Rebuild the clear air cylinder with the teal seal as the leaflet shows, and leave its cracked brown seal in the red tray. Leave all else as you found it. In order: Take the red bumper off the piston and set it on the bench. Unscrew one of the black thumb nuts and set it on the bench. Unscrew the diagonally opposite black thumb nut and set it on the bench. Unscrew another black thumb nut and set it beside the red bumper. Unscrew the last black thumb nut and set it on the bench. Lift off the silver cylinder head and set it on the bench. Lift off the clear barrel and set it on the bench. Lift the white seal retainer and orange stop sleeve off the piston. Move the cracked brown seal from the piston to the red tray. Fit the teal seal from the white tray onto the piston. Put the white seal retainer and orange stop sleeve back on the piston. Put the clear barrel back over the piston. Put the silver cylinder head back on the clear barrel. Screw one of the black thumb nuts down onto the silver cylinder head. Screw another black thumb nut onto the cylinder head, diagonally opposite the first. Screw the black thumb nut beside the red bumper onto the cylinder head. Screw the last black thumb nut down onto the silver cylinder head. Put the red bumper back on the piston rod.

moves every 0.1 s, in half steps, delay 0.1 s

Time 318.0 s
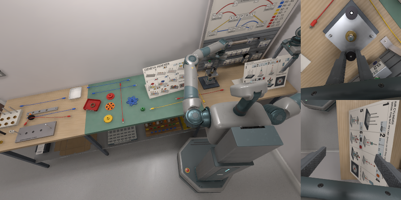C555 R722717469500600500497500600128e761682401 L625765514499600499409500542025e555699466

L498498498
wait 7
L498498498500500500513
hold
hold
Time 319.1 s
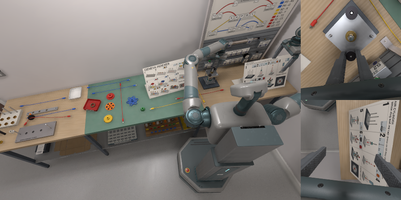C555 R722717469500600500497500600128e761682401 L625765514499600499409500542037e555699466

L496498497
L496496497
L498478500502500498500
L500454500502498498500
L493418495502474498500
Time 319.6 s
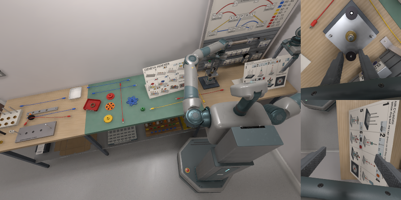C555 R722717469500600500497500600128e761682401 L625764514499600499409500542038e555699466

L479392482502442498500
L450394462502410498500e450402472
L418418440500392500503e411396465
L391452420498382500500e380404459
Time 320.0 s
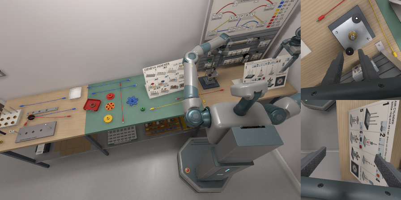C555 R722717469500600500497500600128e761682401 L623750512500600501402500518038e551689464

L375480407498378500500
L370510404498376500500
L372536404498374500500
L383568411498374500500e378482456
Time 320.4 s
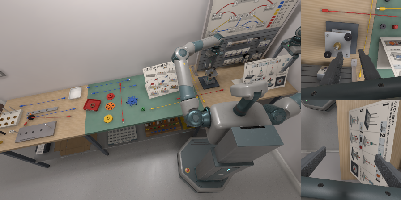C555 R721717469500600500497500600128e761682401 L604744499500600501412501452041e530674456

L393594419498374500500e397494462
L406614427498378498503e418506472
L413624433496380497500e431516479
L422624440498386498500
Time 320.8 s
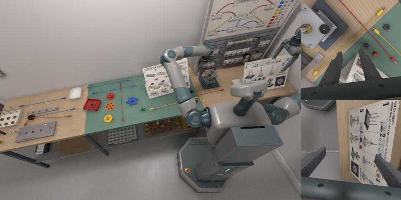C555 R722717469500600500497500600128e761682401 L585760484500600501473501404044e508672448

L429620444498394500500
L447604457498420500500
L465584471498450500500
L483556484500476500500
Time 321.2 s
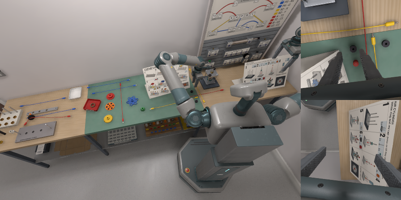C555 R722717469500600500497500600128e761682401 L575778477500600500524500403044e503675447

L491528492500490500500
L496510497
hold
hold
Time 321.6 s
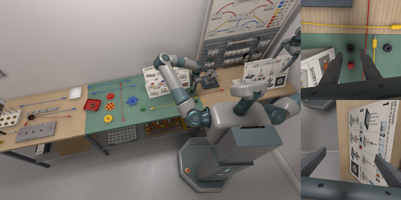C555 R722717469500600500497500600128e761682401 L573785475500600500534500406044e502678448

hold
L498514500500500500496
L498532500500500500494e510516512
L498552500e512532521
L498562500e504548523
